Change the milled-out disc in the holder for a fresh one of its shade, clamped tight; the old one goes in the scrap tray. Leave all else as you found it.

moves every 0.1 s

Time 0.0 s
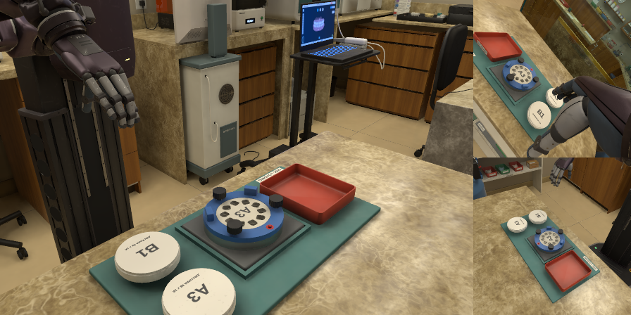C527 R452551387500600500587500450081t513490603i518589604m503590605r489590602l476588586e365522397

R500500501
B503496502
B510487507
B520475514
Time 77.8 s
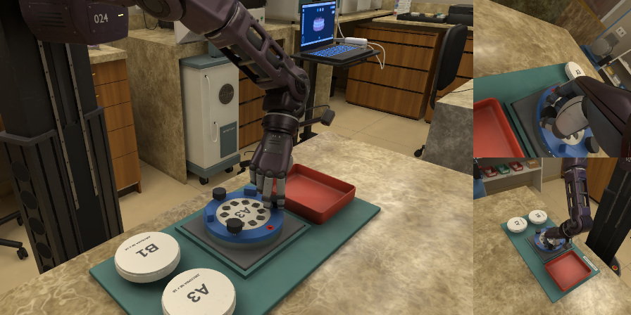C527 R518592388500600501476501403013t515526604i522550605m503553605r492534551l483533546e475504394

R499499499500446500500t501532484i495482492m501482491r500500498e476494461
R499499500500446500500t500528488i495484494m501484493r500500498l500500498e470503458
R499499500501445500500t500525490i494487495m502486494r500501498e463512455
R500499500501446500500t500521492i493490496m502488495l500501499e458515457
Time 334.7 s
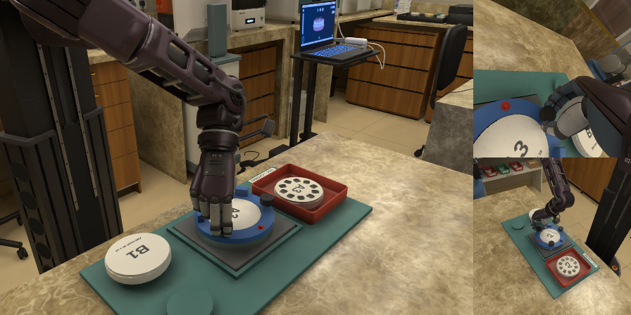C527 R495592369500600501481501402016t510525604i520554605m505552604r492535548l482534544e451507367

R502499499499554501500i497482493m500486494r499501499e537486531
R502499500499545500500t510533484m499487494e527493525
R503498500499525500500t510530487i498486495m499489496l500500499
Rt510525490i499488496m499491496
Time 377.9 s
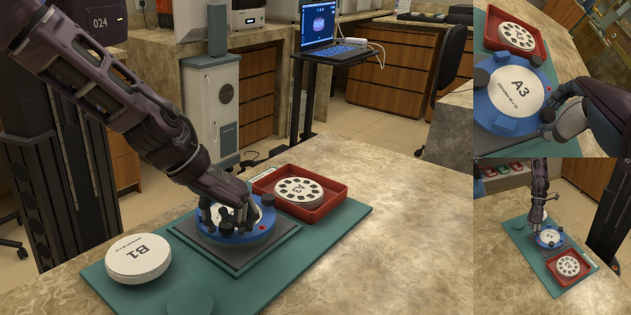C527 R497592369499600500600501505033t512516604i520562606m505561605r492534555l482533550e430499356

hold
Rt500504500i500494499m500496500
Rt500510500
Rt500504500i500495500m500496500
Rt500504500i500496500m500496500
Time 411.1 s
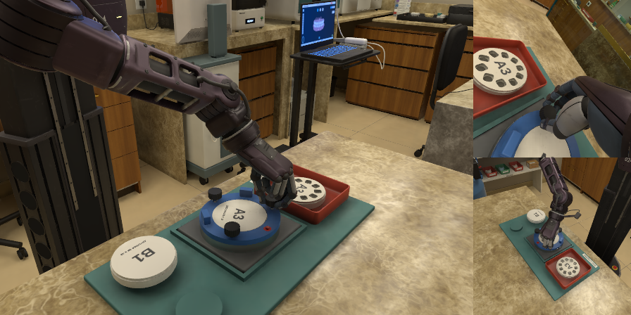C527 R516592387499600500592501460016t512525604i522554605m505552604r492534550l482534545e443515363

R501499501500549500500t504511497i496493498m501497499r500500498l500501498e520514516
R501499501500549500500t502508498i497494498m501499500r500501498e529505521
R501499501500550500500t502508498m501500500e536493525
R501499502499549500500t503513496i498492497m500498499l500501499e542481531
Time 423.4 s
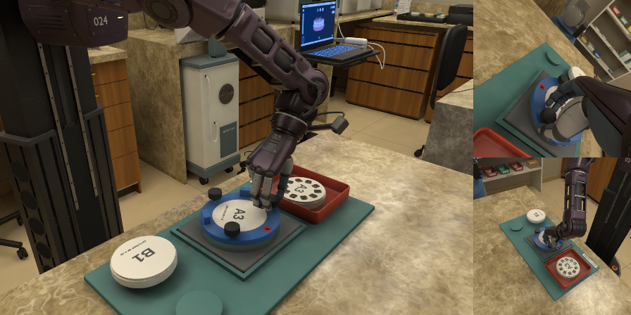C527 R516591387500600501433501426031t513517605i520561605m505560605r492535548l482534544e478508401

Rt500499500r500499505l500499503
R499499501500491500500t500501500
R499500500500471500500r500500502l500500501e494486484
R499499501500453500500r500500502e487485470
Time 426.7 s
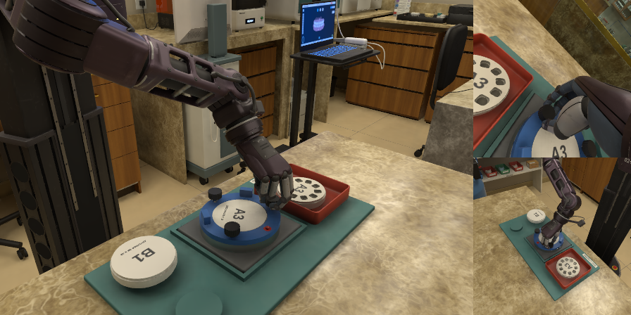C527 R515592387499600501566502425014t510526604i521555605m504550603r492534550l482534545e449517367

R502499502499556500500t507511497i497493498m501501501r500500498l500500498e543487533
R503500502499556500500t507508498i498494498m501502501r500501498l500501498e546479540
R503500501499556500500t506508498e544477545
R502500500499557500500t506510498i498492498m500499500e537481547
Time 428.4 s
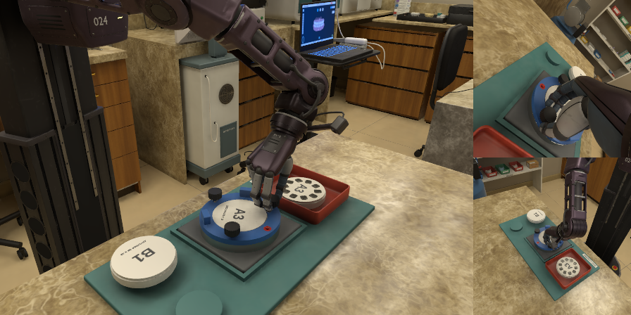C527 R517592387500600501433501426027t511519605i520560606m504557605r491536548l482535543e477509401

Ri500503500m501508500r500499504l500499503
Rt501498500m501504500r500497504l500498505
R499500501500493500500m500501500r500498503
R499500500500473500500m500499500r500499504l500500502e496486487
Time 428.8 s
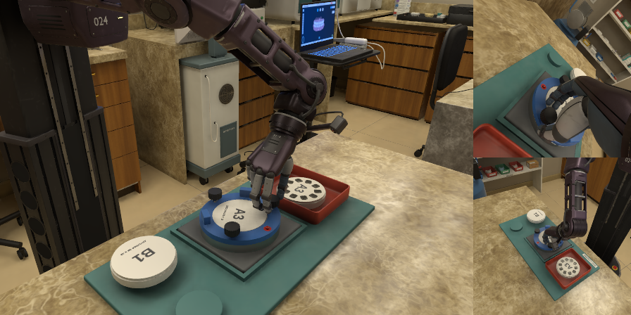C527 R517592387500600501440501420034t512516605i520562606m505563605r492533552l482533548e477508401

R499500500500454500500t500501500l501500501e489483473
R499498501500447500500l501500501e483487465
R500498502500445500500r500500501e480489465
R500500502501444500500l500500501
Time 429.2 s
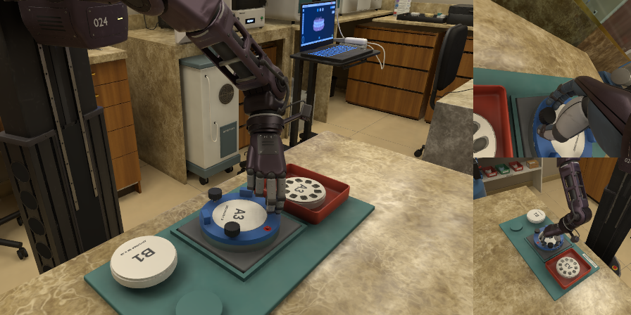C527 R516592387499600501512501401033t512517605i520562606m505562605r492534555l482533549e471502388

R500500502501444500500
R500499502500445499500
R500499502500445499500
R500499501500445500500
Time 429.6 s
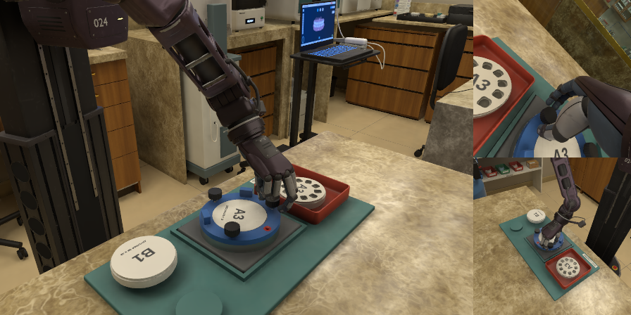C527 R516592388498600500580501440033t512517605i520562606m505562605r492534555l482533550e463497377

R499500500500445500500
R499500500500445500500
R499500500500451500500e474513478
R500499499500471499500
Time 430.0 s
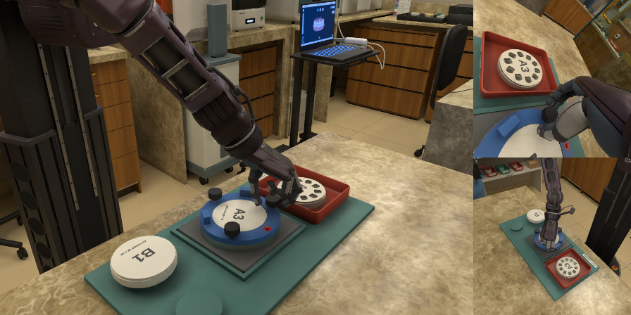C527 R516592388498600499600502509033t512517605i520562606m505562605r492534555l482533550e453498368

R501498498
hold
hold
hold
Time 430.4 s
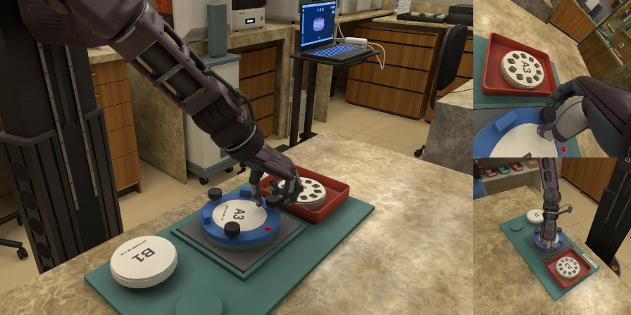C527 R516592387499600499599501513033t512517605i520562606m505562605r492534555l482533550e451499367

hold
hold
Rt500503500i500497500m500498500
Rt500505500i500494500m500495500
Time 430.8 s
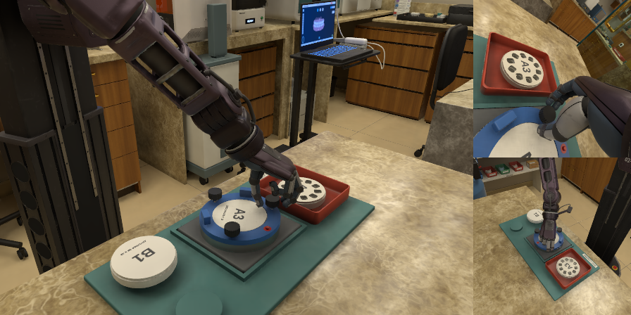C527 R516592387499600500599501512030t512518605i520560606m505561605r492534555l482533550e451499367

Rt500505500i500494500
Rt500505500i500494500m500495500
Rt500504500m500495500
Ri500497499m500499499
Rt502521493i498488496m500492496r500500499l500500499
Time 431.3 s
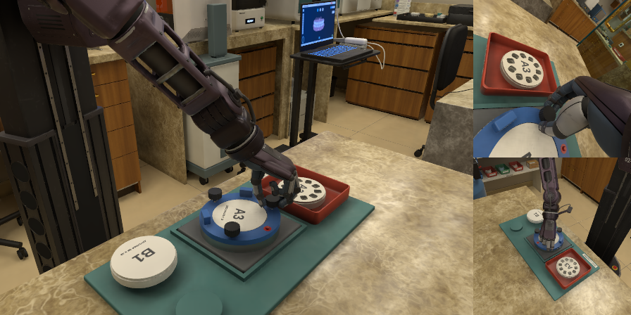C527 R516592387499600500599501512020t512522605i520555606m505555605r492534555l482533550e451499367

Rt505535482i497481492m499485492r500500497l501500498
R500499501500501500500t505536481i497480492m499485493
R501500502500516500500t504529486i498483493m499489495l501501498
R501499502500538500500t504531485i498482493m500488495r500500498l501500498e482536490
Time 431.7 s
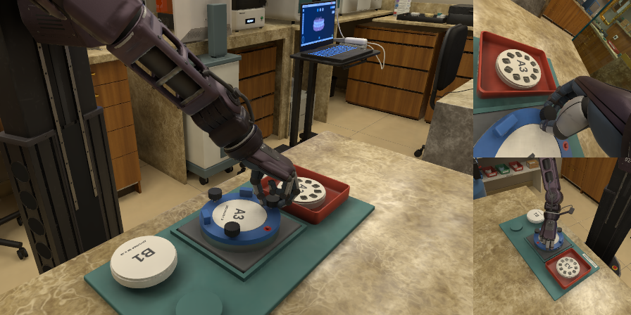C527 R516592387499600500600501497016t511524604i520553605m505553603r492534552l482533547e450501366

R500499501500552500500t505532484r500500498
R500499499500556500500i497485494r500500498l500500498
R500499500499556500500t507528488i496486495m499489496r500500498l500500498e523515519
R500499501500556500500t506525490i496488496m499491497r500500498e531504525
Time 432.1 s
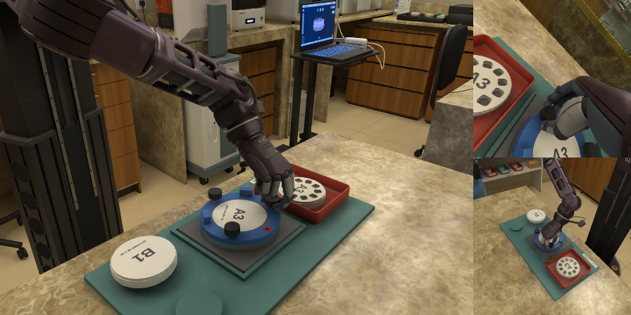C527 R516592387499600501567501426016t511524604i521553605m505553604r492533550l482533545e451513368

R500499501500556500500t506523491i497489496m499492497r500501498l500501498e538493532
R500499500499556500500t505520493i498490497m500494498e541485538
R500499500499556500500t505519494m500495498e538485541
R500499500499556501500t504519494r500501499l500501499e534489544
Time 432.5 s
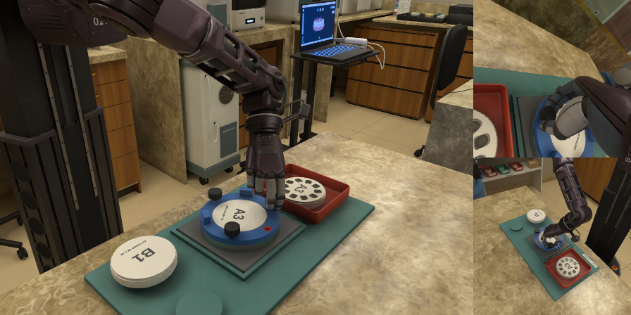C527 R516592387500600501493501400017t512523604i520554605m505553604r492534548l482534543e467509383

R500500499500555501500t504520493
R499500499499555500500t504522492m500494498
R500499500499541499500t505524491i498489496m500494497r500501499
R501498500500520499500t505527489i498487495m500493497
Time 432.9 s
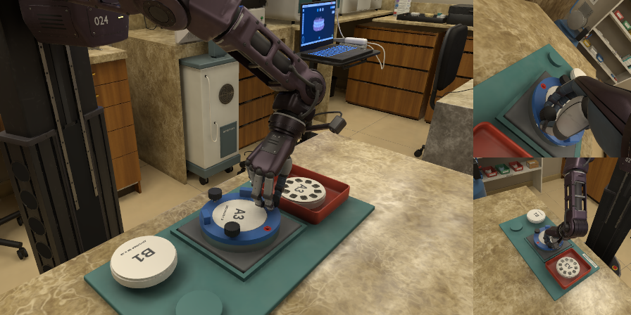C527 R516592388500600501434501425017t512524604i520554605m505553604r492535547l482535543e477509399

Rm500492496
Rt506529488i498483494m500488496
Rt506530487
Rt504522492i498488496m500492497
Rt501507498i498497499m500498499
Rt500499500i499502500m499502500
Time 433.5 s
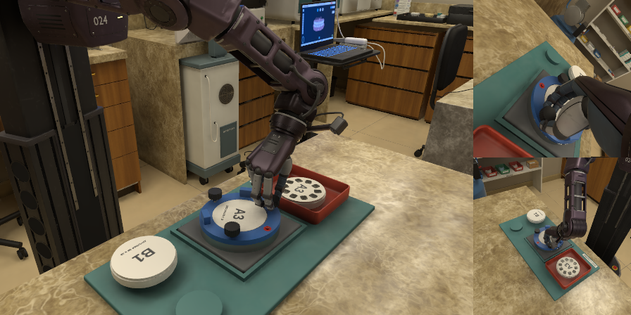C527 R516592388500600501433501426017t512523604i521553605m506553604r492536547l482535543e477509401

Rt500497500i499504500m499504500
Rt500495500i500506500m500506500
Rt501494500i500507500m500508500r500498502l501498502
Rt501496500i500505500m500505501r500498505l500498505
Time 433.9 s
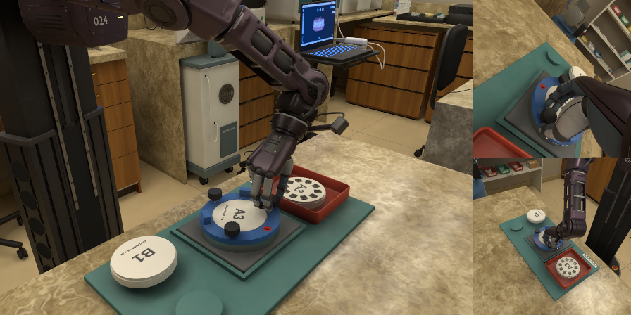C527 R516592387500600501433501426029t512518604i520559605m505559604r492535547l482534543e477509401

Rm500502501r500499504l500499503
R499500502500495500500t501500500r500500503l500500502e501495501
R499500501500475500500r500500502l500500501e498487490
R499500501500455500500t500501500e490485474
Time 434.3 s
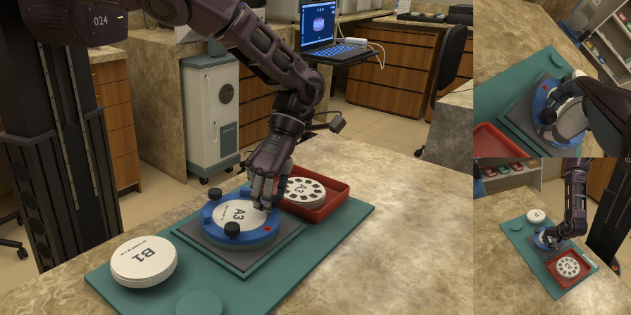C527 R516592387500600501444501417033t513516604i520562605m505561605r492534552l482533547e477506399

R500499501500446500500r500500502l500500501e484488466
R500498501500445499500l500500501e482490466
R500499502500445499500m500501500r500500502l501500503
R500500503500444500500
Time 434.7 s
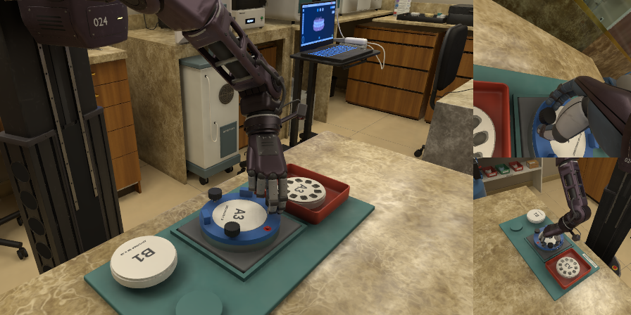C527 R516592387499600501520501402032t513517604i520562605m505561605r492534554l482533548e470501386

R500499502500444500500
R499499502500445500500
R499499500500445500500
R499500500500445500500
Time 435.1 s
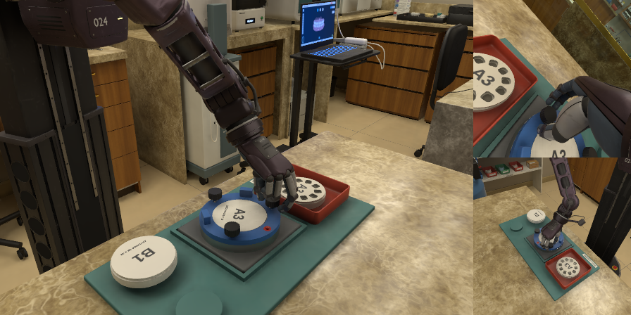C527 R516592387498600500585501447032t513517604i520562605m505562605r492534555l483533550e460496375

R500500500500445500500
R500500500500449500500e473514477
R500499500500468499500
hold
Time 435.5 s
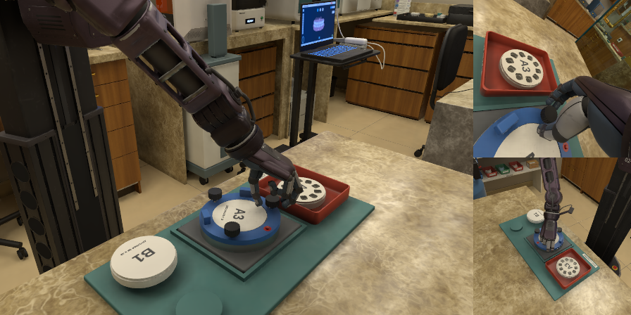C527 R516592387499600499599501511032t513517604i520562605m505562605r492534555l483533550e451499367

hold
hold
hold
hold
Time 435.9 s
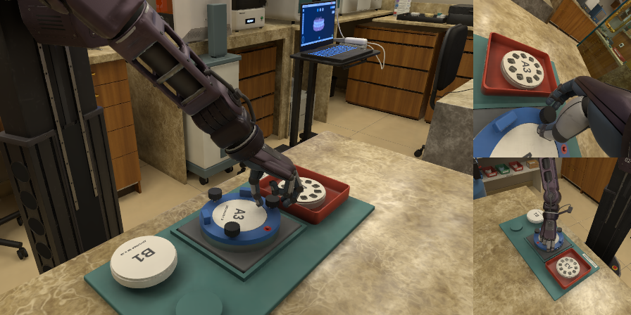C527 R516592387499600499599501512032t513517604i520562605m505562605r492534555l483533550e451499367

hold
R500499501t500501500i500499500m500499500
Rt500505500i500495500m500495500
hold
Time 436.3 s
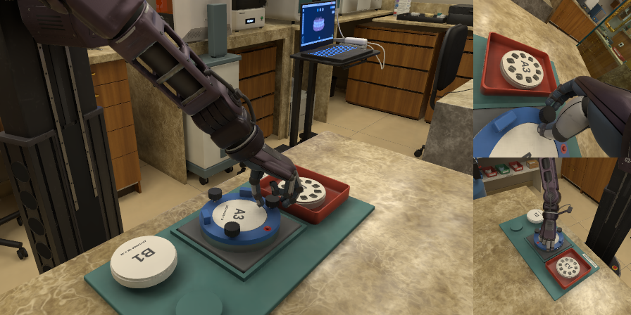C527 R516592387499600499599501512027t513520604i520559605m505559605r492534555l483533550e451499367

Ri500495500m500495500
Rt500504500i500495500m500495500
Rt500505499i499497499m500497499
Rt502523492i498489496m500490495r500500499l500500498
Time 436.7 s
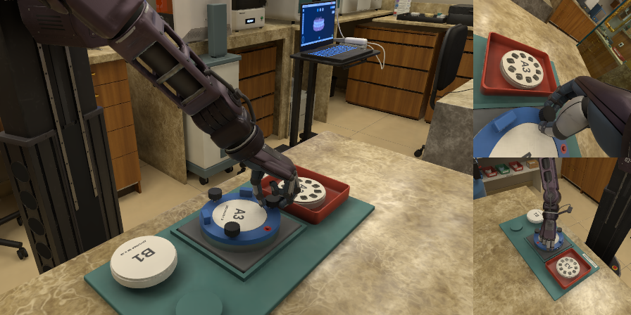C527 R516592387499600499599501512020t513522604i520555605m505555605r492534555l483533550e451499367

Rt506540478i497480491m499482490r500500497
R500499501t508546468i497475488m499478487l500500498
R501499502500514500500i496475488m500480489l500500498
R502499502500535500500t508545469i496473487m501481490r500500498e483533490
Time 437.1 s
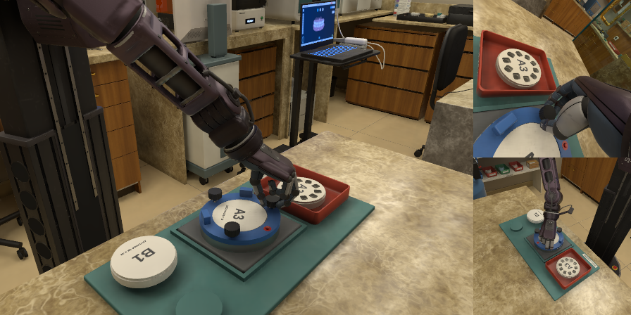C527 R516592387499600499600501498014t512525603i521554605m504550603r492534552l482533547e450500366

R501499502500551500500t507543472i496474488m500483491r500500498l501500498
R500499500500556500500t508538478i496480492m500485493r500500498
R501499501500556500500t507532485i496483494m499488495r499500498l500500498e520516517
R501499501500556500500t508525490i495488496m500492497r499500498l500500498e532506526
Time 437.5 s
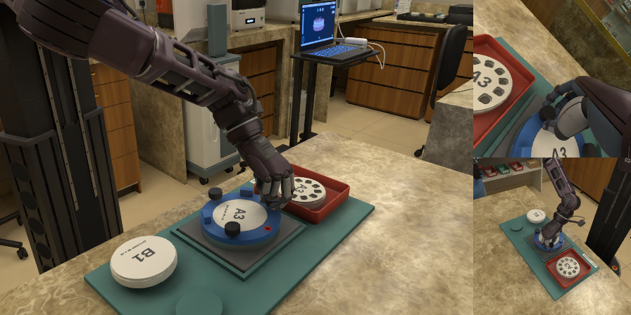C527 R516592387499600501569502428013t508526603i523553605m503550603r492534550l482533545e451513368

R501499501500556500500t509516495i495492498m503498500r500500498e538495532
R501499500499557500500t508512497i497493498m502500500r500501498l500501498e541486538
R502500500499557500500t506509498i498494499m501501501e539485542
R502499500499556500500t504507499i498495499m500502501e534489543
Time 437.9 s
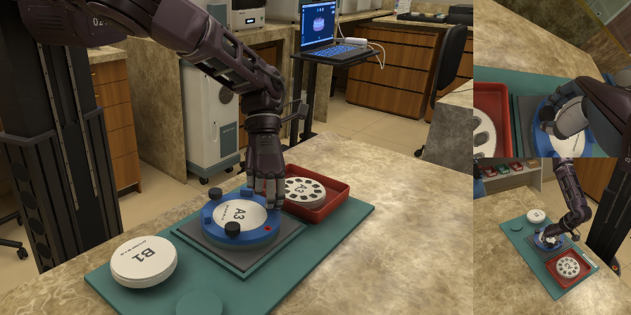C527 R516592387500600502495502400018t511523604i520554606m505552605r492534548l482534543e467509382

R501499499499556501500t505508498r500501500l500501500e530495545
R500500499499555501500t505512497i499495498m500499499
R501499500499543500500t505517495i499493498m500497499r500501500l500501500
R502499500499522499500t506523492i499491496m500494497e509501523
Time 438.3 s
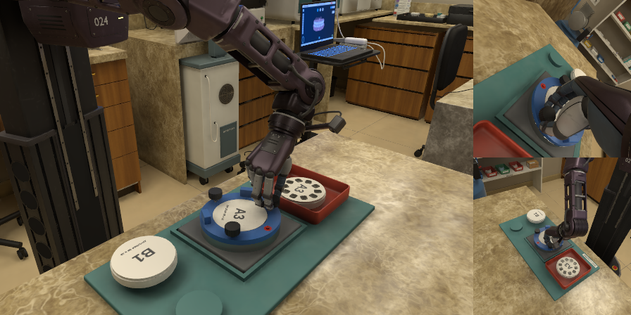C527 R516592388500600501435501424018t511523604i519554605m505553605r492535548l482535543e477508399

Rt506528489i498486495m500490496r499501499
Rt507528488i498485494m500489495
Rt507530487i498484494m500488495
Rt506523491i499488496m500492496
Rt502508498i499496499m500497499
Rt500499500i500501500m500501500
Rt500497500i499503500m500503500
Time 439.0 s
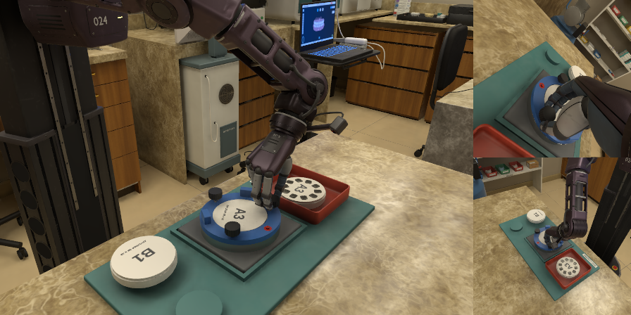C527 R516592388500600501433501426019t511523604i519555605m505553605r491536547l482535543e478508402

Rt500495500i500505500m500505500
Rt502494500i500506500m500508500r500499504l500499503
Rr500499503
Rt502498500m500504500r501499506l501498504
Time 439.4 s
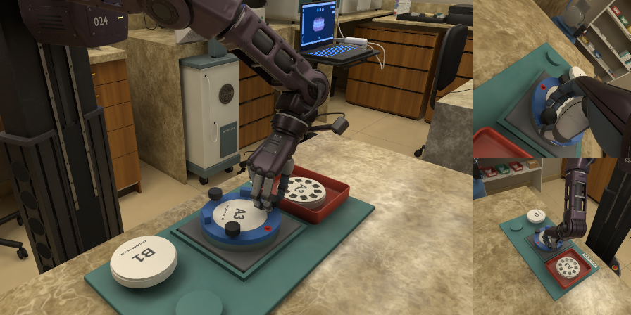C527 R517592387500600501433501426032t512517604i519561605m505561605r491535550l481534545e478508402

R499499501500496500500t501500500l500500502
R499499501500478500500r500500503l500500501e496488488
R499499500500457500500r500500502l500500501e489485472
R499499501500446500500r500499502l501499503e483487464
